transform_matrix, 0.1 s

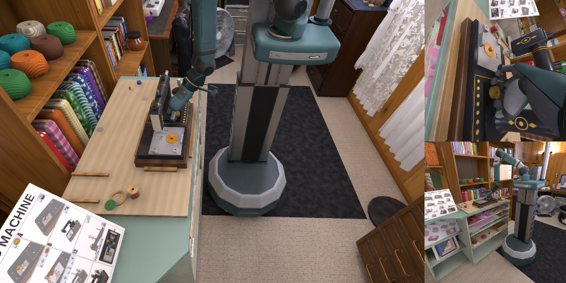R 246 -409 957, -22 -27 -94, 76 -64 1, 13, tips 3 27 107, 30 65 108, 6 45 70. Base. Camera 954 -258 1606, -66 0 -75, -2 100 2
matrix: 0.606 0.764 -0.221 0.246 0.714 -0.645 -0.274 -0.409 -0.352 0.008 -0.936 0.957; gripper: 0.013; thumb: 0.003 0.027 0.107; index: 0.030 0.065 0.108; middle: 0.006 0.045 0.070
base: 0.000 0.000 0.000

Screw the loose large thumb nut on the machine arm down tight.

matrix: 0.606 0.765 -0.221 0.245 0.714 -0.645 -0.274 -0.409 -0.351 0.008 -0.936 0.957; gripper: 0.001; thumb: 0.007 0.037 0.105; index: 0.026 0.055 0.105
